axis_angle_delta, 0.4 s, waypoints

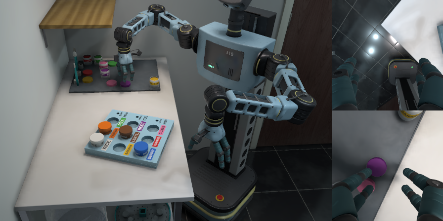R 312 -437 899, 1 1 -100, 37 93 1, 57, tips 19 -37 131, 19 36 131, -19 36 131, -19 -37 131. L 532 237 949, 0 0 -100, 0 -100 0, 112, tips 19 66 131, 19 -66 131, -19 -66 131, -19 66 131. Base. Camera 1218 634 1676, -61 -53 -58, -67 74 2

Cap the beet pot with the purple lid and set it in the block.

right position: -1.7 -2.6 -0.2; rotation: -0.18 0.05 -0.98 2.5; gripper: 5.8; index: 0.0 0.0 0.0; middle: 0.0 0.0 0.0; ring: 0.0 -0.1 0.0
left position: 0.0 0.1 0.0; rotation: 0.17 -0.98 -0.05 0.1
base: 0.0 0.0 0.0
